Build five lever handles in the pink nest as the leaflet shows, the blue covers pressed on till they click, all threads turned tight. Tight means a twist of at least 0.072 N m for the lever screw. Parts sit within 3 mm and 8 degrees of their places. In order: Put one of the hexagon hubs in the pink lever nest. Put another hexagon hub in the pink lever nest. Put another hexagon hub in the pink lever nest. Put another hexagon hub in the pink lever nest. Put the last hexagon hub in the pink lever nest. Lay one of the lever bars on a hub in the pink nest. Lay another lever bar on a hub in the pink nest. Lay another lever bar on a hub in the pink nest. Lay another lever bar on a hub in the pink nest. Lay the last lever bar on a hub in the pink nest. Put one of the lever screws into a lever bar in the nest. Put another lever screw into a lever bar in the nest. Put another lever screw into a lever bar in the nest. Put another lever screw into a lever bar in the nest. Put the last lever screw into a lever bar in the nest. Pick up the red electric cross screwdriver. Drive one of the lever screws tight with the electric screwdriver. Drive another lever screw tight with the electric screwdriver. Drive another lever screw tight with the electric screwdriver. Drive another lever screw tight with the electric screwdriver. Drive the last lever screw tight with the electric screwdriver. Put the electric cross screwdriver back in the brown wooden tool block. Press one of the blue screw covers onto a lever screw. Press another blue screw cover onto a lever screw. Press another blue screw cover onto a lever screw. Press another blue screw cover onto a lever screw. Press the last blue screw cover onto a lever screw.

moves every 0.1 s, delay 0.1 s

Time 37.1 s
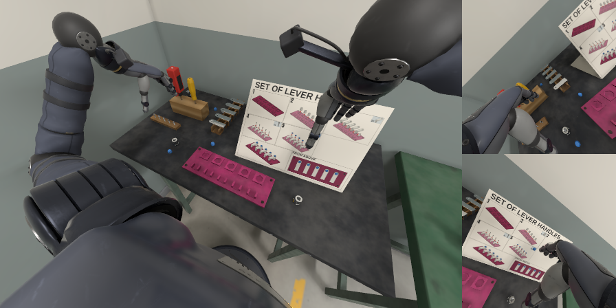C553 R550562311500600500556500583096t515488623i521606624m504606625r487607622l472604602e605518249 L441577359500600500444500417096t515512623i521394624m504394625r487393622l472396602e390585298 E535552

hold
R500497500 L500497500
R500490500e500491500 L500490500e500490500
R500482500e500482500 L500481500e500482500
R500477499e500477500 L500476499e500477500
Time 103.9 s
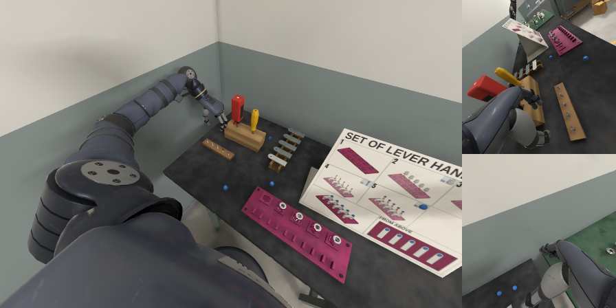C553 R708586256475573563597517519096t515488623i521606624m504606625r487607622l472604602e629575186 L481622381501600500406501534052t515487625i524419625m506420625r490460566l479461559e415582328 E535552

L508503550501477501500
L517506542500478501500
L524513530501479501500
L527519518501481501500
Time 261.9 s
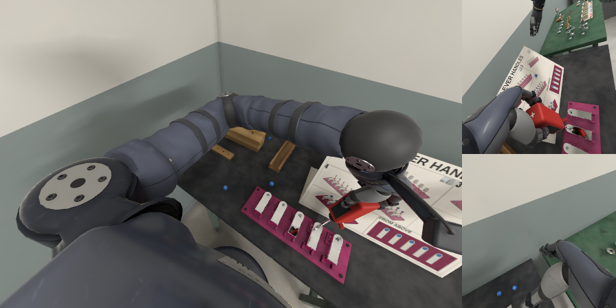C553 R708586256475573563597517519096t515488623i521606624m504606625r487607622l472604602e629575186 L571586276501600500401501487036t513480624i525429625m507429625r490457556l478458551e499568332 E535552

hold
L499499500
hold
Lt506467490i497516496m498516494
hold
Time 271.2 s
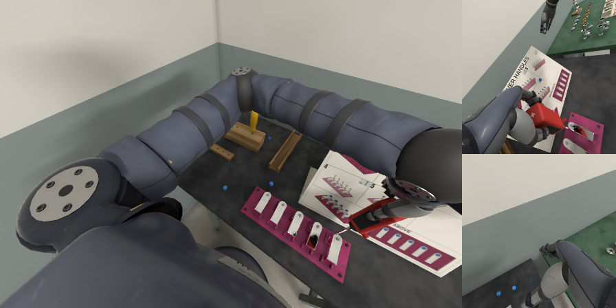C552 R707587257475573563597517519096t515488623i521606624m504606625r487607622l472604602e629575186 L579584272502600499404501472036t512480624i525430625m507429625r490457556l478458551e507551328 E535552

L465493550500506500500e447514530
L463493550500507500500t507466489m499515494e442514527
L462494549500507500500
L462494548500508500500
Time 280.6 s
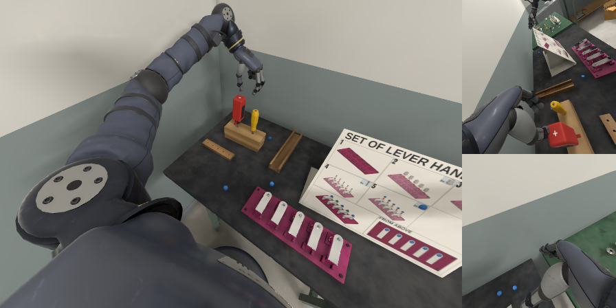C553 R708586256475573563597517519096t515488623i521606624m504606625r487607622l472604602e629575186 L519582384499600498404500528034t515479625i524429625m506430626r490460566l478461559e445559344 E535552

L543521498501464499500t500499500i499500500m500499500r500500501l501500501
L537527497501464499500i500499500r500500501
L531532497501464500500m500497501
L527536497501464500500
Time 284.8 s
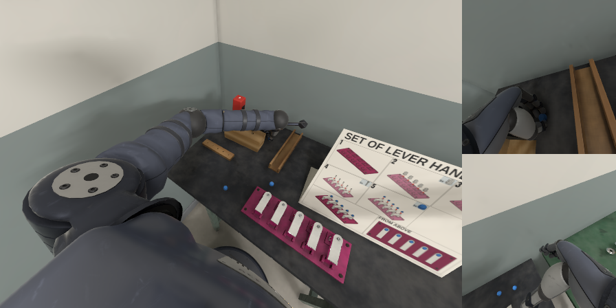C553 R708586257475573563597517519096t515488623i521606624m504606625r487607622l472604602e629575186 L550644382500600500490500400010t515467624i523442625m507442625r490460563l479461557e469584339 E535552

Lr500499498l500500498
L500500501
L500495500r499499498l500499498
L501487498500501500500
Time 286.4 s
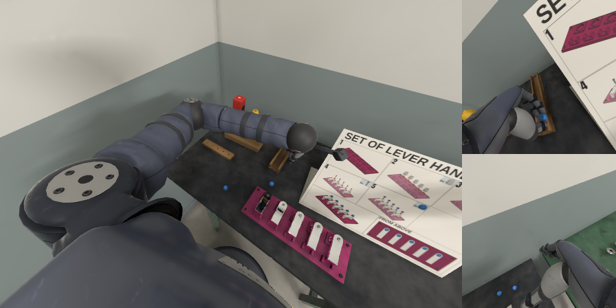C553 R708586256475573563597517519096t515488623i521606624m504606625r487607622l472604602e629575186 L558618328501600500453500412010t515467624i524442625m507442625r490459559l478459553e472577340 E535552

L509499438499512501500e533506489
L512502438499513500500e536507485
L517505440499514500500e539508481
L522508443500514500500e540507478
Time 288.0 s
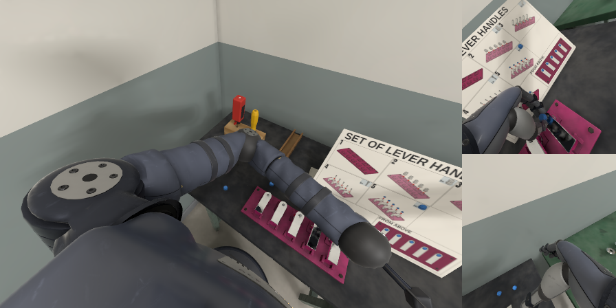C553 R708586257475573563597517519096t515488623i521606624m504606625r487607622l472604602e629575186 L582629267500600499415500448010t515467624i524442625m507442625r490459559l478459553e510586317 E535552

L500502501
L500503500
L500502500
L500503500
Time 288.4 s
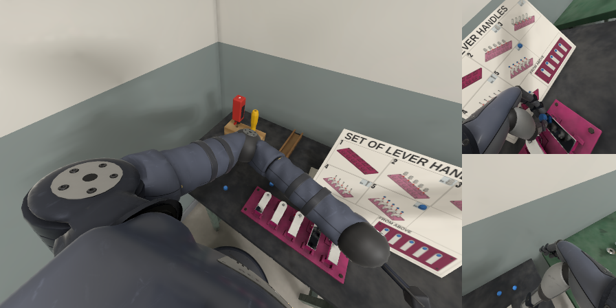C553 R708586256475573563597517519096t515488623i521606624m504606625r487607622l472604602e629575186 L583630267500600499415500448010t515467624i524442625m507442625r490459559l478459553e510586317 E535552

L500504500e497508498
L499504500e496512497
L499503500e497510497
Le498506498
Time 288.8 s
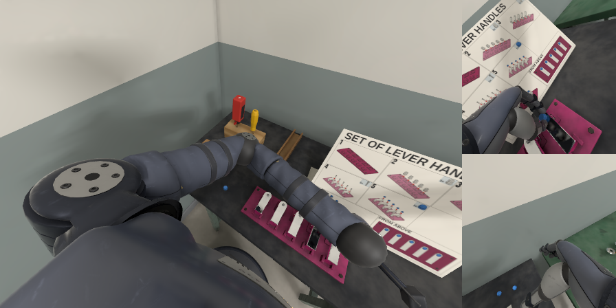C553 R708586257475573563597517519096t515488623i521606624m504606625r487607622l472604602e629575186 L583632267500600499415500447010t515467624i524442625m507442625r490459559l478459553e509589316 E535552

hold
hold
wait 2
L500502500t501492498i499505498m499504499
L500504500t502483495i498509497m499508497
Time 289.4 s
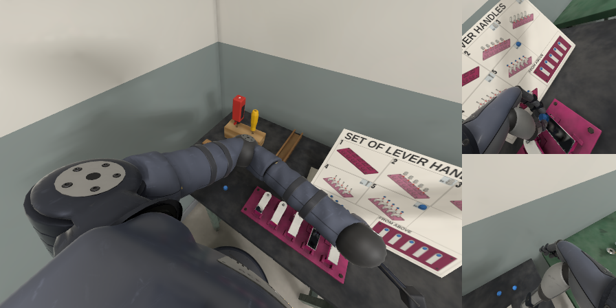C553 R708586256475573563597517519096t515488623i521606624m504606625r487607622l472604602e629575186 L583632267500600499415500448010t515467624i524442625m507442625r490459559l478459553e509590316 E535552

L499507500t503473489i497514494m499513494
L499510500t504470488i497515494m499513494r500499498l500499499
L500514500l500499498
L500518501t504471487i497513494m500514493r500499498e495513496
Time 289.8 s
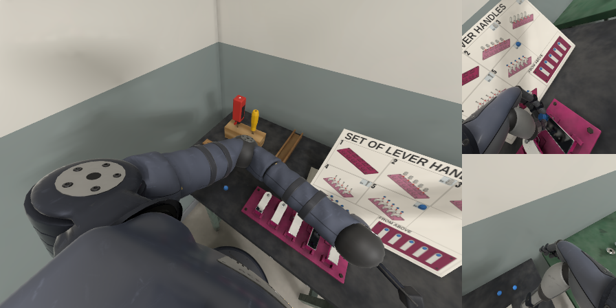C552 R708586257475573563597517519096t515488623i521606624m504606625r487607622l472604602e630575186 L583632267501600499415501448006t515465624i524443625m505443625r490458558l478459553e509591316 E535552

Le494514496
L500517501r500499499
L500510500e496510497
L500503500e498508497
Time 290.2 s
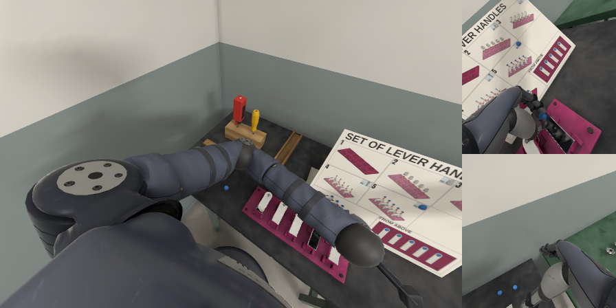C553 R708586257475573563597516519096t515488623i521606624m504606625r487607622l472604602e630575186 L584632267501600499415500448006t516464623i525443624m506442625r490457556l478459551e509593315 E535552

L500501500
hold
hold
hold
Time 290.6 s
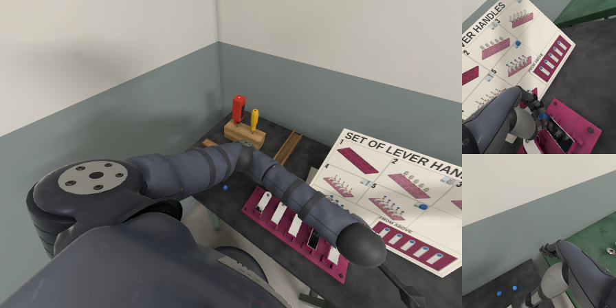C553 R708586257475573563597517519096t515488623i521606624m504606625r487607622l472604602e629575186 L583632267500600500415500447006t516464623i525443624m507442625r490457556l478459551e508594314 E535552

Lt502478492i497511497m499511495
L500500500t501492498i499504499m500504499
L500499500t500501500i500499500m500499500
Lt500502500i500498500m500498500
L500499500t500503499i500497499m500497499
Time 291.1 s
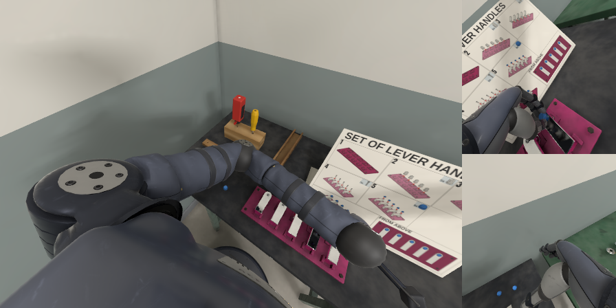C553 R708586256475573563597517519096t515488623i521606624m504606625r487607622l472604602e629575186 L583632267500600500415500447009t515465624i525442625m507441626r490457556l478459551e508594314 E535552

L500498500t500503500i500496500m500496500
L500492500t500510500i500489500m500488500r500502503l500501501
L498487502t500509501i499491501m500490500r500501503l501503503
L488487515500501500500m500494500r500502507l501502505
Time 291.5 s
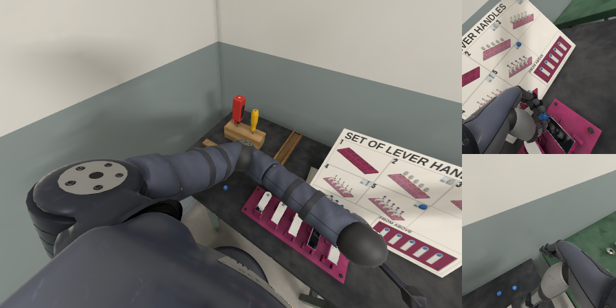C553 R708586256475573563597517519096t515488623i521606624m504606625r487607622l472604602e629575186 L583630267500600499415500448019t515470624i525436625m507435625r490457557l478459552e508594314 E535552

L476490530500502500500l501501503
L466493544500503500500r500500504l500500502e456493537
L460495551500503500500r500500502l500500502e445491539
L458499552500504500500r500500502l501501502e437490536
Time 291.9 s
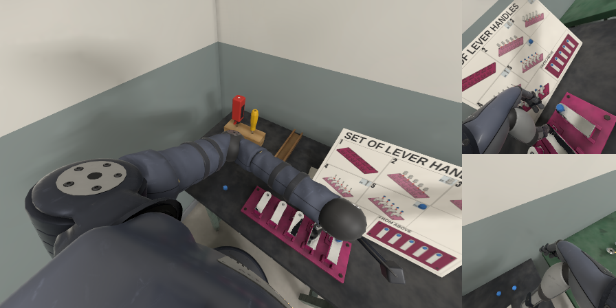C553 R708586257475573563597517519096t515488623i521606624m504606625r487607622l472604602e629575186 L573626278500600500413500450032t515477624i524430626m507429625r490459563l478461556e497591325 E535552

L460504551500506500500l501500502
L461510552500506501500l501500502
L462516551500504501500r500500501
L466519546500502500500e439492506
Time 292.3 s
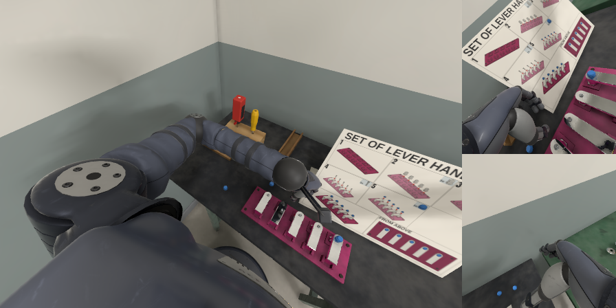C553 R708586256475573563597517519096t515488623i521606624m504606625r487607622l472604602e629575186 L556627300500600500410500457032t515477624i524430626m507429625r490459565l479461558e468587337 E535552

L471520538e450492502
L479516526
L487511514
L494506506
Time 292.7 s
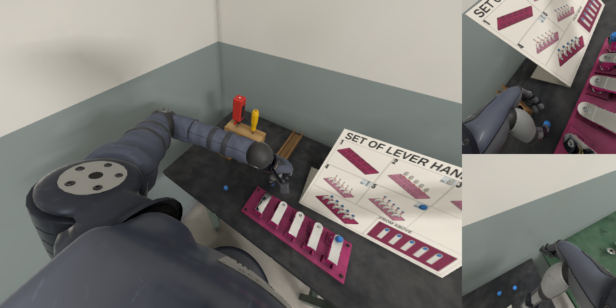C553 R708586256475573563597517519096t515488623i521606624m504606625r487607622l472604602e629575185 L544635317500600500409500458032t515477624i524430626m507429625r490459566l479461559e446585338 E535552

hold
hold
hold
L500507500
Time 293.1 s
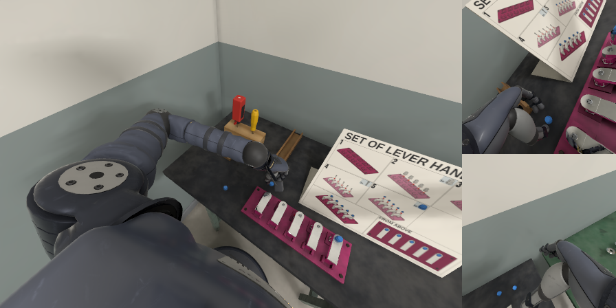C553 R708586257475573563597517519096t515488623i521606624m504606625r487607622l472604602e629575186 L542637318500600500409500458032t515477624i524430626m507429625r490459566l479461559e444585338 E535552

L500515500
L500518500
L500516500
L499510500
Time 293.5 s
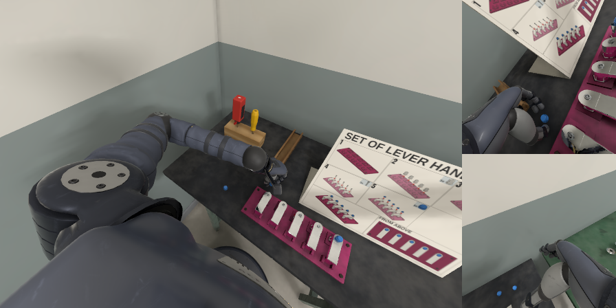C553 R708586256475573563597517519096t515488623i521606624m504606625r487607622l472604602e629575186 L542642318500600500409500458032t515477624i524430626m507429625r490459566l479461559e444587337 E535552

hold
hold
Lt500495500i500505500m500505500
hold
Lt500495500i500506500m500505500
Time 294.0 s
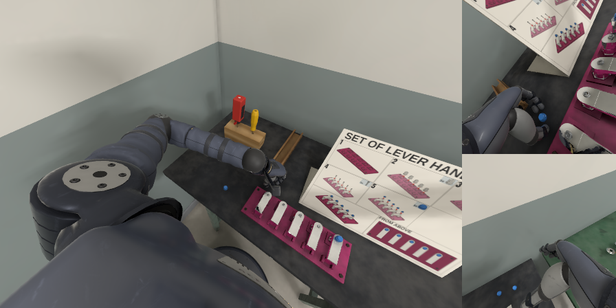C553 R708586256475573563597517519096t515488623i521606624m504606625r487607622l472604602e629575186 L542644318500600500409500458031t515476624i524430626m507430625r490459566l479461559e443588336 E535552

Lt500495500i500506500m500505500
Li500506500m500505500
Lt500496500i500507500m500505500
Lt500496500i500507500m500505500
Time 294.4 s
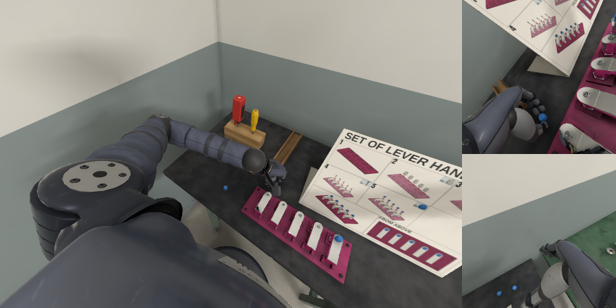C553 R708586257475573563597517519096t515488623i521606624m504606625r487607622l472604602e629575186 L542644318500600500409500458017t515470624i524437626m507437625r490459566l479461559e443588336 E535552

Lt500495500i500507499m500505500
Lt500495500i499508499m500506500
Lt500497499i499504499m500502499
Lt500493498i499504499m499503498r500500498l500499498
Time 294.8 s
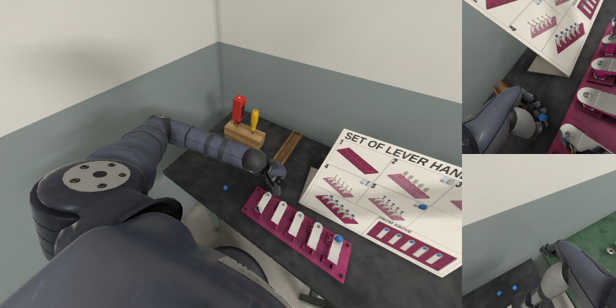C553 R708586257475573563597517519096t515488623i521606624m504606625r487607622l472604602e629575186 L542644318500600500409500458010t515467625i525443626m507442626r490459566l479461559e443588336 E535552

Li499503498m499502498r500500497l500500497
hold
Lt501494498r500500497l500500498
L500501500
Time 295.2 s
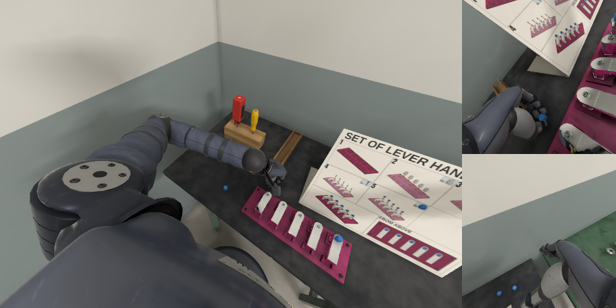C553 R708586257475573563597517519096t515488623i521606624m504606625r487607622l472604602e629575186 L542644318500600500409500458009t515467625i524443626m506442625r490459563l479461556e443588336 E535552

Li499504499r500500497l501499498
hold
L500498500500501500500
L500493500r500499498l500499499
L503484495500503500500
L507476486500507500500
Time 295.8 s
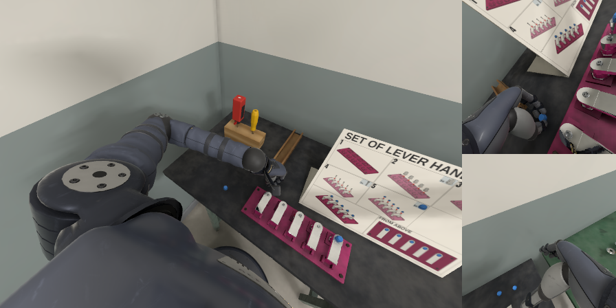C553 R708586256475573563597517519096t515488623i521606624m504606625r487607622l472604602e629575186 L542643318500600500409500459009t515467624i524443626m506442625r490459560l479460554e443588336 E535552

L511472474500513500500e517487508
L513470463500519500500
L510476458500520500500
L502487459500517500500
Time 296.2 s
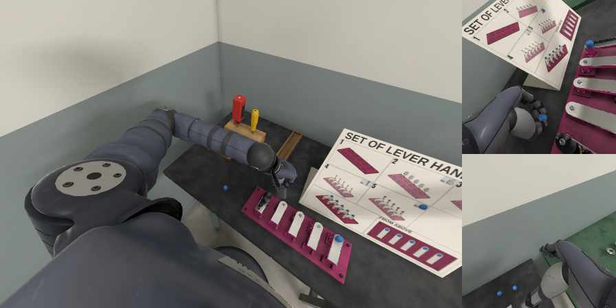C553 R708586257475573563597517519096t515488623i521606624m504606625r487607622l472604602e629575186 L546631308500600500403500476009t515467624i524443626m506442625r490458559l479459554e450583339 E535552

L497497467499513500500
L495502478499508500500
L496503489500504500500
hold
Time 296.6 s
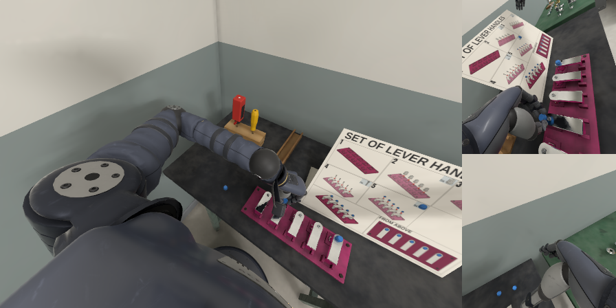C553 R708586257475573563597517519096t515488623i521606624m504606625r487607622l472604602e629575186 L546628294500600500400500496009t515467624i524443626m506442625r490458559l479459554e455583340 E535552

hold
L500500500499500500500
hold
hold
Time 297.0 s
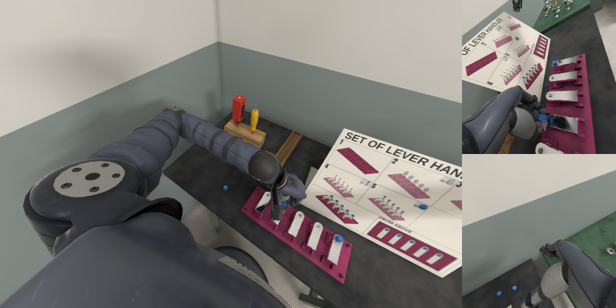C553 R708586256475573563597517519096t515488623i521606624m504606625r487607622l472604602e629575186 L546629293500600500400500497009t515467624i524443626m506442625r490458559l479459554e455583340 E535552

hold
hold
L500501501
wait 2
L500500500
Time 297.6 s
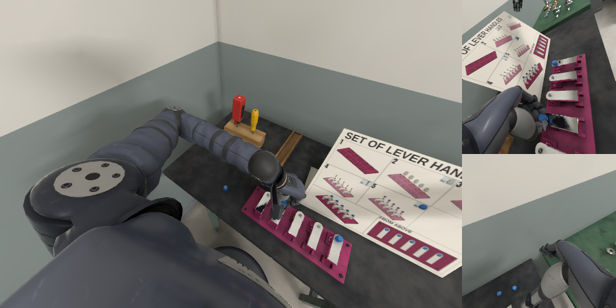C553 R708586256475573563597517519096t515488623i521606624m504606625r487607622l472604602e629575186 L546629293500600500400500497009t515467624i524443626m506442625r490458559l479459554e455584339 E535552

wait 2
L501501500
L501502499500500501500
L500502499
L500502500
L500503500
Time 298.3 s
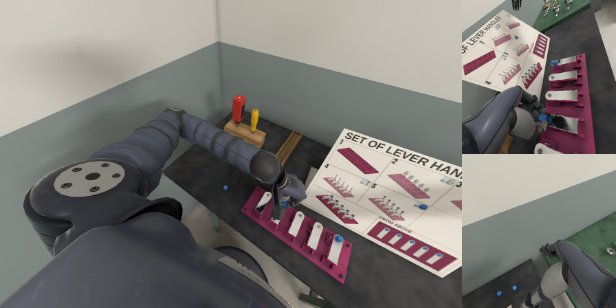C553 R708586256475573563597517519096t515488623i521606624m504606625r487607622l472604602e629575186 L546630293499600500400499497009t515467624i524443626m506442625r490458559l479459554e456584339 E535552

L500504500
L500504500
hold
L499501500
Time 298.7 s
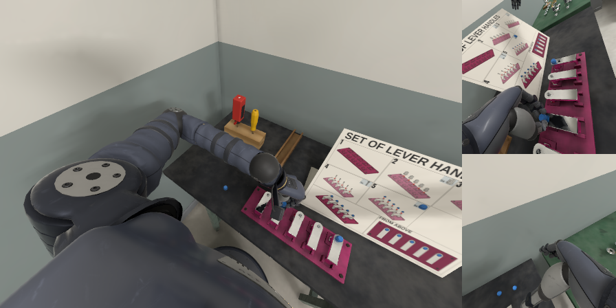C553 R708586256475573563597517519096t515488623i521606624m504606625r487607622l472604602e629575186 L546631293499600500400499497009t515467624i524443626m506442625r490458559l479459554e456585339 E535552

hold
Lt500494498
L500501500
Lt500491498i499505499m500503499
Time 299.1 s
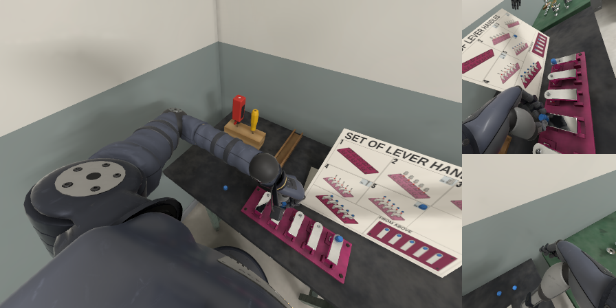C553 R708586257475573563597517519096t515488623i521606624m504606625r487607622l472604602e629575186 L546631293499600500400499497009t515467624i524443626m506442625r490458559l479459554e455585339 E535552

L500502500t501482494i498510497m500507497
L500504500t503472488i497515494m500512494
L500508500t503470486i496516493m499513493r500499498l500499499
L499511500t504470486m499514493l500499498
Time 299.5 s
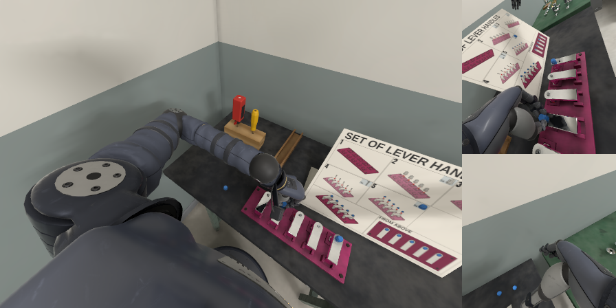C553 R708586257475573563597517519096t515488623i521606624m504606625r487607622l472604602e629575186 L546632293500600500400500497007t514466624i524444626m507442625r490458559l479459553e456585339 E535552

L499515500
L499518501t505470487i497515493r499499498
L499519502l500500499
L499517502
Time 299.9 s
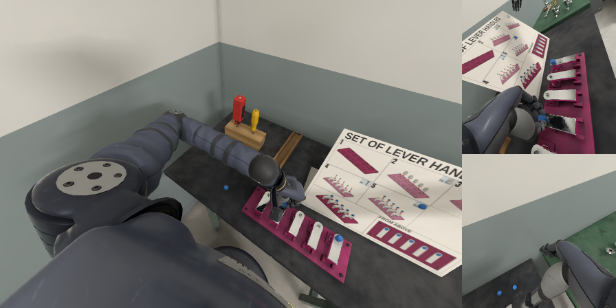C552 R708585257475573563597516519096t515488623i521606624m504606625r487607622l472604602e630575186 L547632293501600500400501498007t513466623i522445625m506443625r490457556l478458552e456586339 E535552

L499510502e500500500
L499503502e501496501
L499502502
hold
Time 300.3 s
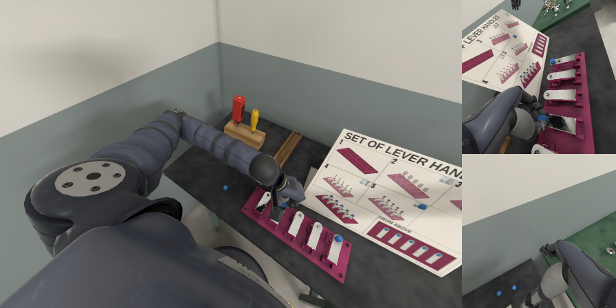C553 R708586257475573563597517519096t515488623i521606624m504606625r487607622l472604602e629575186 L546632293499600500400499497007t513466623i522445625m506442625r489457556l478458551e455585339 E535552

hold
hold
L500502501t504478491i499512495m499512494
L500501501t501492498i500504499m500504499
Lt500501500i500499500m500499500
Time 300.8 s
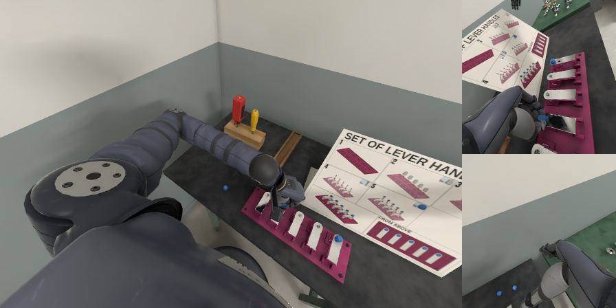C553 R708586257475573563597517519096t515488623i521606624m504606625r487607622l472604602e629575186 L546632293499600500400499497007t513465623i523445625m506442625r489457556l478458551e456585339 E535552

L500500501t500502500i499498500m501497500
L500500501t500503500i499497500m500496500
L500498501t500503500i499496500m500495500
L500493501t501510500i500488499m500489500r500502504l501502504
